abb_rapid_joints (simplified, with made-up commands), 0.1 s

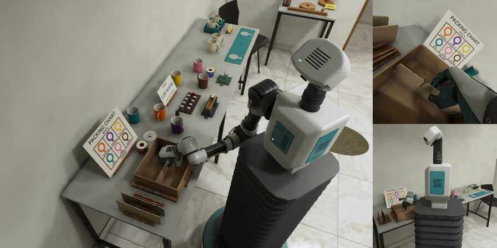R joints -10 12 110 -20 -74 54, 373 -365 77, 4 -4 -100, 67 -74 6, 15, tips 14 33 125, 23 63 126, 6 62 126, -10 42 58, -22 40 52. Torso joints 444. Base. Camera 678 373 1227, -34 -59 -73, -87 49 1
MoveAbsJ [-10.2,11.9,110.3,-20.2,-74.5,54.1], v10, fine, tool0;
g_MoveTo 14.9;
Set_thumb [14.4,32.9,124.8];
Set_index [23.1,63.3,125.9];
Set_middle [5.7,62.2,125.7];
Set_ring [-10.2,42.5,58.0];
Set_little [-21.9,40.1,52.2];
Set_torso [444.3];
Set_base [0.0,0.0,0.0];

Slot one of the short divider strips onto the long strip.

MoveAbsJ [-9.6,12.7,113.1,-19.3,-77.7,53.1], v150, fine, tool0;
g_MoveTo 16.1;
Set_thumb [14.4,30.8,124.9];
Set_index [23.2,62.4,125.8];
Set_middle [5.7,62.6,125.6];
Set_ring [-10.3,41.9,60.5];
Set_little [-21.0,39.3,56.2];
